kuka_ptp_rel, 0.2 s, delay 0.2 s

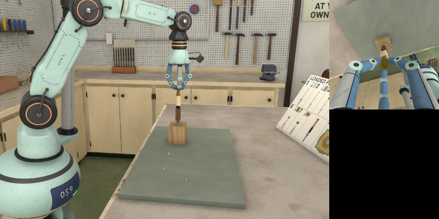R joints -44 18 79 -5 78 171, 373 347 1175, 0 -1 -100, -59 -81 1, 20, tips 0 -17 146, 15 9 146, -17 9 146. Torso joints 286. Base. Camera 753 -739 1397, -36 89 -27, 93 38 0

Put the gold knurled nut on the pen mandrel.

PTP_REL {A1 -0.03, A2 -0.05, A3 0.09, A4 -0.07, A5 -0.10, A6 -13.24}
GRIP(24.9)
SET_thumb({thumb_x 0.0, thumb_y -4.5, thumb_z 1.1})
SET_index({index_x 5.1, index_y 2.2, index_z 1.0})
SET_middle({middle_x -4.7, middle_y 3.0, middle_z 0.9})
